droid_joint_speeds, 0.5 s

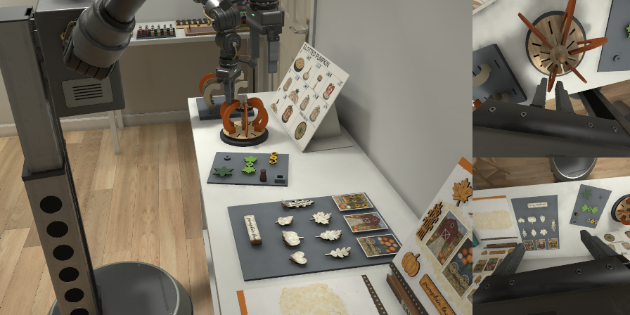R joints 150 40 -134 109 -78 40 146, 454 -358 442, 0 0 -100, 0 100 0, 110. L joints 101 19 -120 101 -63 6 -50, 517 167 141, 0 0 -100, -64 -77 0, 17. Torso joints 789. Base. Camera 81 -1386 783, 25 84 -48, 96 -29 -2

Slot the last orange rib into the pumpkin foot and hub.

[-0.01, -0.01, 0.00, -0.01, 0.00, 0.00, 0.00, 0.00, 0.20, 0.46, 0.00, 0.15, -0.14, 0.10, -0.02, 0.84, 0.000, 0.000, 0.000, 0.000]
